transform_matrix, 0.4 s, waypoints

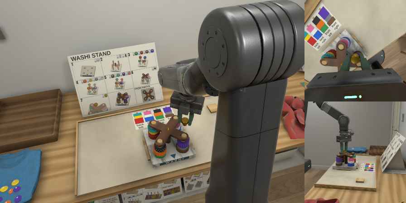R 499 -58 153, 0 0 -100, -59 -80 0, 28. Base. Camera 19 176 741, 72 -16 -68, -25 -97 -3
matrix: 0.804 -0.594 0.001 0.499 -0.594 -0.804 -0.005 -0.058 0.003 0.003 -1.000 0.153; gripper: 0.028
base: 0.000 0.000 0.000

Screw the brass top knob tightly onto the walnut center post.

matrix: 0.993 -0.116 0.004 0.502 -0.116 -0.993 0.001 -0.001 0.004 -0.001 -1.000 0.185; gripper: 0.019
